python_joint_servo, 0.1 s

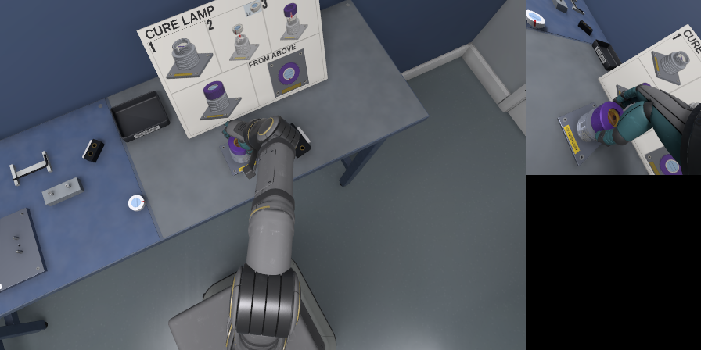R joints 43 10 10 109 40 45 -80, 458 -158 78, 0 -1 -100, 94 35 0, 46, tips 13 10 105, 18 70 105, 3 69 106. Torso joints 477. Base. Camera 136 -56 904, 26 -13 -96, -47 -88 0
arm.servo_j([0.748, 0.175, 0.166, 1.910, 0.706, 0.779, -1.390])
arm.gripper.move(0.046)
arm.move_thumb(0.013, 0.010, 0.105)
arm.move_index(0.018, 0.070, 0.105)
arm.move_middle(0.003, 0.069, 0.106)
torso.move(0.477)
base.move(0.000, 0.000, 0.000)

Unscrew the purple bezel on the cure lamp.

arm.servo_j([0.856, 0.401, 0.281, 1.621, 0.593, 1.170, -1.767])
arm.gripper.move(0.032)
arm.move_thumb(0.013, 0.030, 0.102)
arm.move_index(0.018, 0.056, 0.104)
arm.move_middle(0.004, 0.062, 0.104)
